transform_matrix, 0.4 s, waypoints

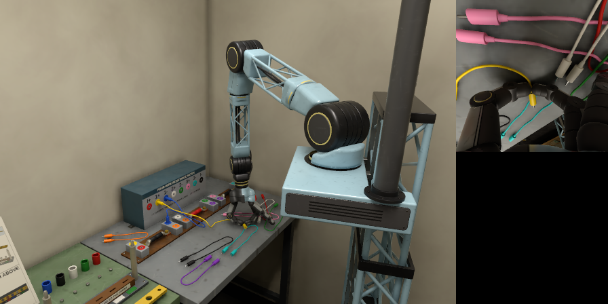R 402 -358 6, -11 11 -99, -95 -30 8, 0, tips 0 -14 159, 30 122 159, 0 9 161, -30 124 157. Base. Camera 78 1042 832, 26 -91 -32, -96 -28 1
matrix: 0.289 -0.951 -0.113 0.402 -0.947 -0.301 0.110 -0.358 -0.139 0.076 -0.987 0.006; gripper: 0.000; thumb: 0.000 -0.014 0.159; index: 0.030 0.122 0.159; middle: 0.000 0.009 0.161; ring: -0.030 0.124 0.157
base: 0.000 0.000 0.000

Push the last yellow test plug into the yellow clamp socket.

matrix: 0.289 -0.950 -0.114 0.402 -0.947 -0.301 0.110 -0.358 -0.139 0.076 -0.987 0.017; thumb: 0.000 -0.010 0.156; index: 0.030 0.121 0.160; middle: 0.000 0.002 0.157; ring: -0.030 0.119 0.161
